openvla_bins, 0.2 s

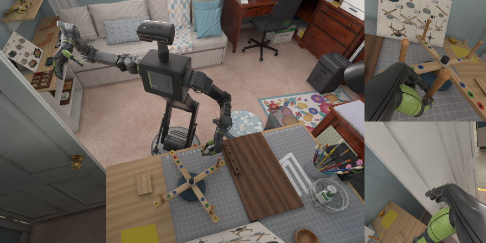R -555 -254 943, 57 82 -3, -81 55 -22, 96, tips 15 -12 123, 21 106 124, 4 106 125, -13 107 122, -28 104 102. L 126 183 1103, -75 55 35, -32 -78 54, 3, tips 15 -33 124, 17 -56 126, 7 -45 62, -10 -43 56, -22 -41 51. Base. Camera 1970, -3 -60 -80

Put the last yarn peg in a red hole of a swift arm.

128 128 128 128 128 128 255 128 128 128 128 128 128 128 128 128 128 128 128 128 128 128 91 128 125 132 143 148 0 128 128 128 128 128 128 128 128 128 128 128 128 128 128 128 128 128 128
